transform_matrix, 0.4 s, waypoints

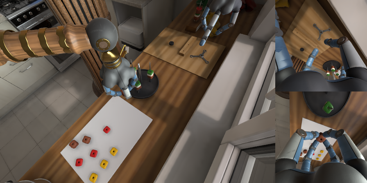R 609 -187 159, 0 0 -100, 97 -23 0, 26, tips 0 -23 178, 22 0 177, 0 22 178, -24 0 177. L 676 367 198, 0 0 -100, 98 20 0, 36, tips 0 28 179, 146 0 157, 0 -28 179, -146 0 157. Camera 904 -294 637, -44 26 -86, 66 74 -11
right matrix: 0.234 0.972 0.002 0.609 0.972 -0.234 -0.002 -0.187 -0.001 0.002 -1.000 0.159; gripper: 0.026; thumb: 0.000 -0.023 0.178; index: 0.022 0.000 0.177; middle: 0.000 0.022 0.178; ring: -0.024 0.000 0.177
left matrix: -0.199 0.980 0.003 0.676 0.980 0.199 -0.001 0.367 -0.002 0.003 -1.000 0.198; gripper: 0.036; thumb: 0.000 0.028 0.179; index: 0.146 0.000 0.157; middle: 0.000 -0.028 0.179; ring: -0.146 0.000 0.157

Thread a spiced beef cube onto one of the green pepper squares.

right matrix: 0.226 0.974 0.001 0.591 0.974 -0.226 -0.002 -0.108 -0.002 0.001 -1.000 0.215; gripper: 0.011; thumb: 0.000 -0.017 0.175; index: 0.015 0.000 0.174; middle: -0.001 0.013 0.173; ring: -0.015 0.000 0.174
left matrix: -0.199 0.980 0.004 0.675 0.980 0.199 -0.002 0.367 -0.002 0.004 -1.000 0.198
